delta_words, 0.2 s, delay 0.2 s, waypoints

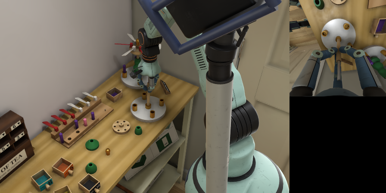R 28 906 1099, 0 100 -1, -24 1 97, 6, tips 0 -9 146, 11 6 147, -10 6 146. Base. Camera 1815, 1 65 76, 100 -1 0

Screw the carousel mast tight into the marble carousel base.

R left 1 cw 7 open 14t500522485i470483475m528484476 B500500500
